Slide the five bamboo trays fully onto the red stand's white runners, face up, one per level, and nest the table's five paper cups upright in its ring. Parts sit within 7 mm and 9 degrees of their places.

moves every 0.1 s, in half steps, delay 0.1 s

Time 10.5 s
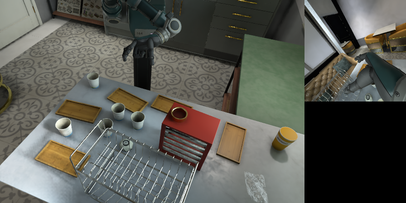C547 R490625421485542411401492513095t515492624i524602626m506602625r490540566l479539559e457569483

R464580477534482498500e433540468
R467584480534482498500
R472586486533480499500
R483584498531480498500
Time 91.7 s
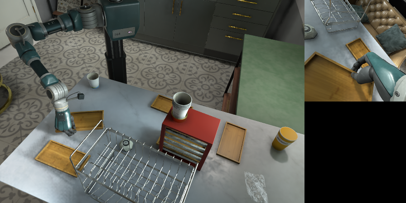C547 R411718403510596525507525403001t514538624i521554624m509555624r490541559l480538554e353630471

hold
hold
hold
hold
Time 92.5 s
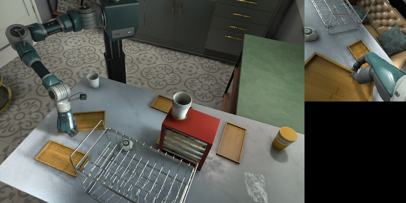C547 R415718403510596525506524403001t514538624i521554624m509555624r490541559l480538554e354630468

R600486513499520502500
R606486512497522500500
R609486512497524500500e571496442
R607484511498528499500
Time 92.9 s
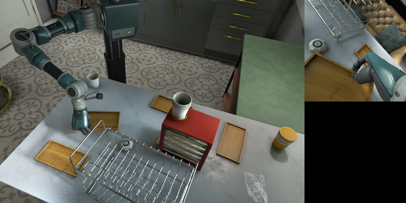C547 R434716404512597523494524403001t514538624i521554624m509555624r490541559l480538554e363630459

R609482512498530499500
R607484514498530499500
R609484515499530502500
R606484515499530502500
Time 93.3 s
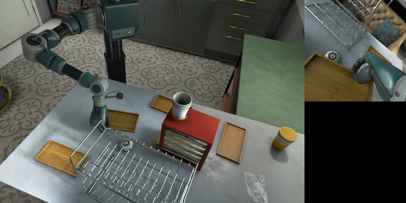C547 R455713406517597519475522406001t514538624i521554624m509555624r490541559l480538554e380630448

R600486513500528500500e601496466
R588488505500524500500e596498475
R568490498500518500500
R548494494500514500500
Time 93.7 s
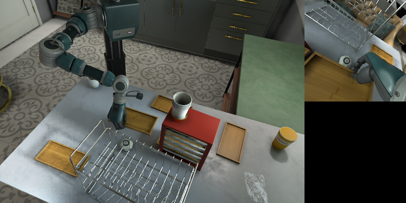C547 R475711408519597515457522412001t514538624i521554624m509555624r490541559l480538554e400630441

R522498496
R508498499
hold
hold
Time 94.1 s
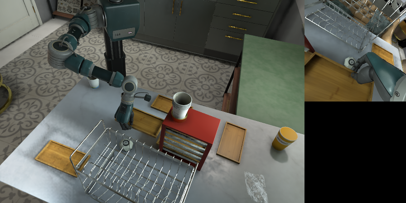C547 R482710406520597514452522415001t514538624i521554624m509555624r490541559l480538554e407630440

hold
hold
R503498503
hold
hold
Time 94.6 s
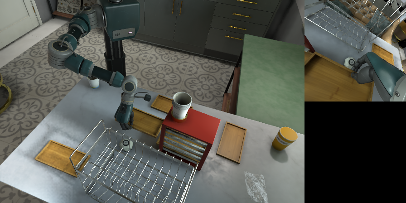C547 R482710406520597514452522415001t514538624i521554624m509555624r490541559l480538554e407630440

hold
R510498498
R522498493500502500500
R532498488
R534498485
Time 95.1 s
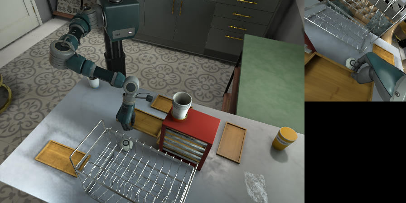C547 R484710405520597514451522415001t514538624i521554624m509555624r490541559l480538554e409631439

R538496483
R543494481
R552496476497500500500
R558498473497500497500
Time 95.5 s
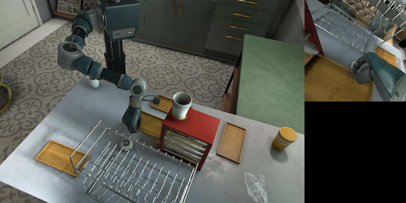C547 R492709401520597514451522415001t514538624i521554624m509555624r490541559l480538554e417631439

R554500478494500492500
R543502481492500485500
R540504482488500477500
R544504480487500470500
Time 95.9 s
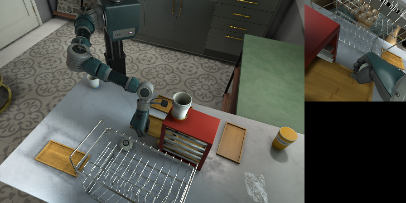C547 R503710396526596510453521414001t514538624i521554624m509555624r490541559l480538554e425633439

R548506481483500467500
R544506483484500470500
R536504486487500475500
R526502491492500482500
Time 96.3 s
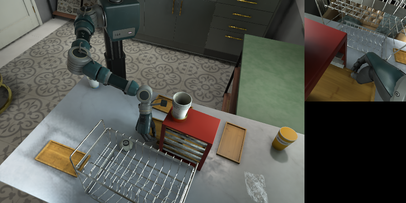C547 R512711391545589500457522412002t514538624i521554625m509555624r490541559l480538554e425638440

R513500498495500490500
R504498501
hold
R500498503500500497500
hold
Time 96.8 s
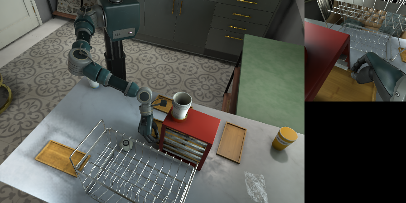C547 R515712390550587498458522412002t514538624i521554625m509555624r490541559l480538554e425639440

hold
R502498504500500500500t503518493i499493497m498492496l499500500
Rt499500500i500501500m500499500l500500501
Rt500499500m500501500l501500500
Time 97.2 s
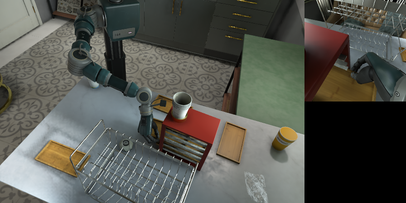C547 R515712390550586498458522412002t514538624i521554625m509555624r490541559l479538554e425640440

Rt500499500i500502500m501502500l501500500
Rt500499499i500503500m501502500
Rt500498499i499503500m501503500
Rt501492499i500509500m500507500r500500502l500500501
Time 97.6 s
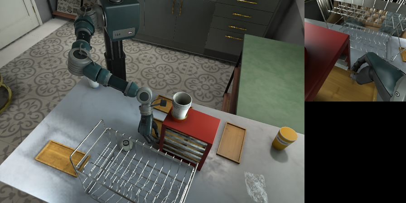C547 R515712390550586498458522412007t514535624i521556625m509557624r490541559l479538554e425640440

Rt501493500i502508501l500500502
Rm498505501l500501504
Rt500499501i501503501r500500502
R497494503499500502500i501502500r500500502l500501503
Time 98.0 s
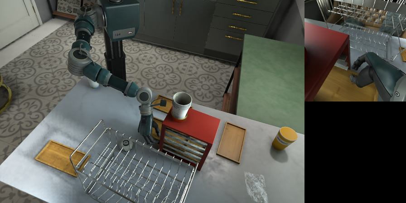C547 R515712390550586498458522412021t515528624i522563625m509564625r490541561l479538556e425640440

R492484506495500503500i501501500m499500500
R479474519493502505500r500500502
R461468535492502506500r500500502
R444472555491502508500
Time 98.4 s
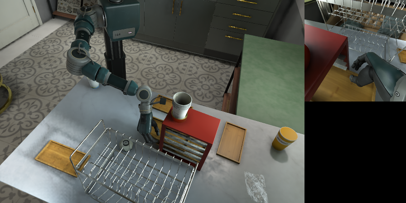C547 R513709391549587496458519411022t515528625i523565625m507565625r490541563l479539559e423638439

R438482571489500509500r500500502
R438500584489500509500
R441514589489500509500r500499501
R456532581489502509500r500499501
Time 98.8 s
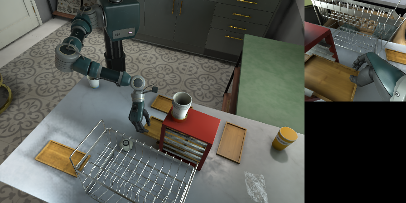C547 R501706403544589489456510411022t515528625i524565625m507565625r490541565l479539559e412634439

R479550564489502509500
R508548536491500508500
R530530508
R543510487
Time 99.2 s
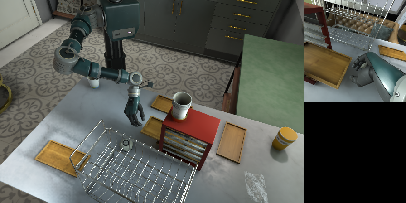C547 R495714415539590482455501411022t515528625i524565625m507565625r490540566l479539559e412639440

R547500480e545498500
R548498478
R551496478
R548498481
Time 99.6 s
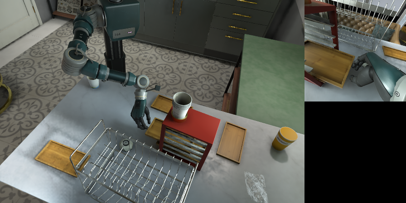C547 R504715412538591481455500410022t515528625i524565625m507565625r490540566l479539559e421639439

R543496481
R540496500
R542496531
R540498543
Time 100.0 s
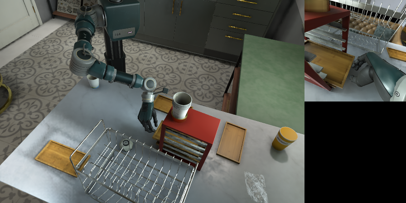C547 R513715408538591482455501410022t515528625i524565625m507565625r490540566l479539559e428640440

R533498523
R521498500
R515500495
R508500497
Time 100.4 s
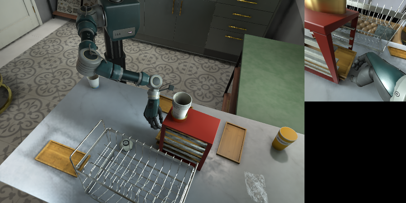C547 R519714413538591481455500410022t515528625i524565625m507565625r490540566l479539559e435641441

hold
hold
hold
R485488511t500495500i500506500m500506500
R470480519t500490500i500512500m500511500
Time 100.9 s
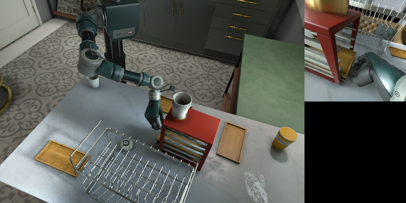C547 R520714412538591482455501410022t515528625i524565625m507565625r490540566l479539559e435641441

R461474524500500503500i500510500
R466478526502500504500
R487488536505502507500i500501500
R508504552509502508500
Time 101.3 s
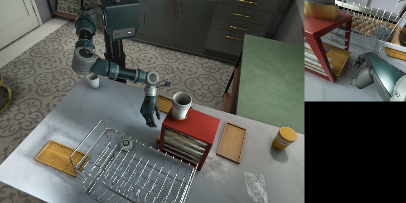C547 R514710416537591482456500410041t515519625i524576625m507575625r490540566l479539559e430638440

R531518572515500510500
R544526586519498511500
R547526596525498514500
R544524599529496512500
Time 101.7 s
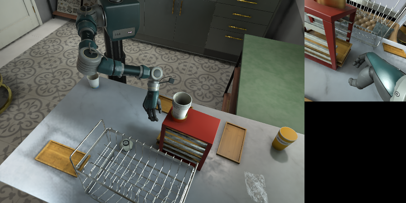C547 R518713428531595490455506411042t515519625i524576625m507576625r490540566l479539559e437640442

R541526596531494511500
R537530585526494509500
R528532559520494507500
R518532534515494505500
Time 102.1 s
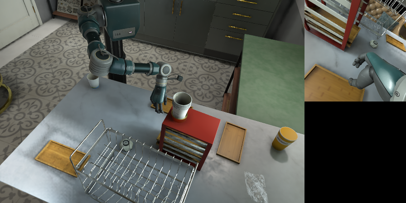C547 R526718448524597510457519412042t515518625i524576625m507576625r490540566l479539559e448644446

R507520514509496502500
hold
hold
hold
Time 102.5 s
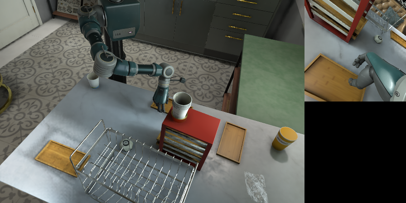C547 R528723452521596517459525412042t515518625i524576625m507576625r490540566l479539559e450647447

hold
R500500500
hold
hold
hold
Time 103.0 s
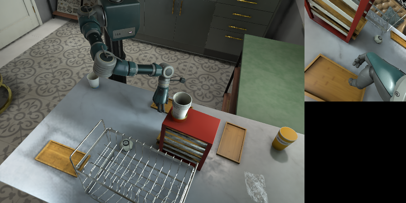C547 R528723452521596517459525412042t515518625i524576625m507576625r490540566l479539559e450647447

R500512503499502502500t500504500i500497500m500497500
R500526503t500506500i500495500m500495500
R502540504m500495500
R502542504500502500500t500505500i500495500m500495500
R502538504t500505500i500495500m500495500
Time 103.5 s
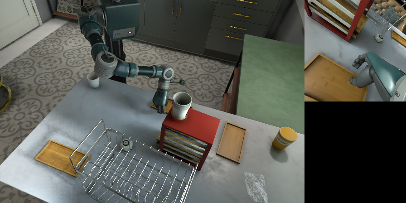C547 R528727452521596517458524412033t515523625i524572625m507572625r490540566l479539559e451649448

R500528503t500505500i500495500m500495500
R500518503t500505500i500495500m500495500
Rt500505500i500495500m500496501
Rt500504500i500496500m500497501
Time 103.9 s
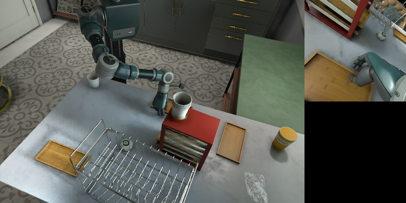C547 R528732452521596516457524413021t515529625i524565625m507565624r490540566l479539559e452652449

Rt500505500i500496500m500497501
Rt500505500i500496500m500497501
R501506508t500505500i500496500m500497501
Rt500500499i500496500m500497501
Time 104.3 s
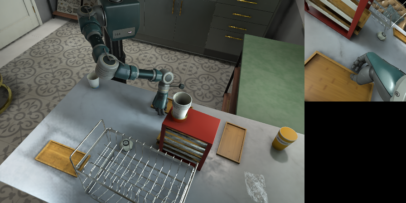C547 R528733452521597516457524413011t515534625i524560625m506559624r490540566l479539559e452653449

Rt500498500i500496501m500497501
Ri500496501m500502501
Ri500495500
Rt500507498i499497498m500498499
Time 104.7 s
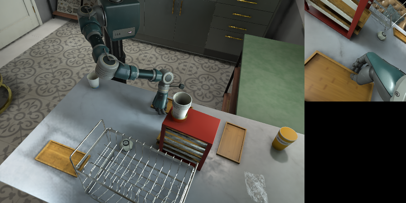C547 R528733452521596516457524413007t515533625i524555626m506555625r490540566l479539559e452653449

Rt502521493i498491496m499491497r500500498l500500498
Rt504533485i497486493m499485493r500500497
Rt505535482i496483492m499485492l501500497
Ri495482492m499485492r500500497
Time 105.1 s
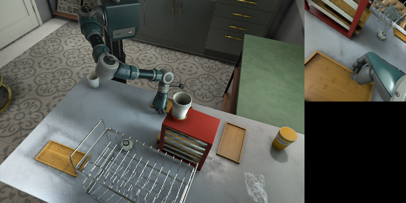C547 R528733452521596516457524413002t515536624i524554625m506554624r490540564l479539558e452653449

Rt504534483r500500497l501501497
hold
Ri493485492r500500498l501499499
Rt503530486
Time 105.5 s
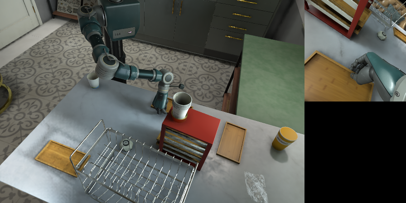C547 R528733452521596516457524413001t516535624i528551625m502553624r491540561l479540555e452653449

hold
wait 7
R500486503
R500468503
R500446500
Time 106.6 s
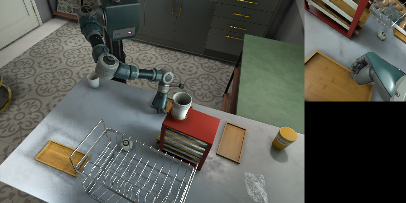C547 R528732452521596517457524413002t516535624i526552624m502552624r491540560l480538555e452652449

R499438502
R499444502
R500460503
R500478503499500502500
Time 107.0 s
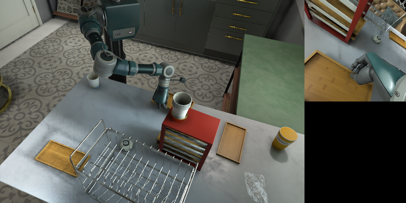C547 R528721452521596516457524413002t516535624i526552624m502552624r491540560l480538555e451646447

hold
R502498504500500500500
hold
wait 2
R484490494
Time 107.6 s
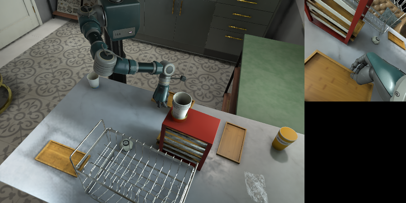C547 R528719452520597516457524413002t516535624i526552624m502552624r491540560l480538555e451645447

R465480488
R439466479
R420458473
R407452467498500499500
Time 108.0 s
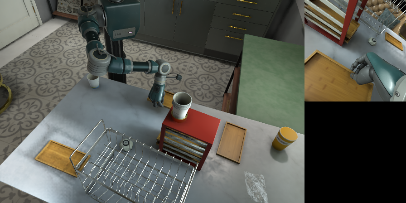C547 R519715449521597516457524413002t516535624i526552624m502552624r491540560l480538555e444642444

R404450464
R405452460
R410456451
R416464438
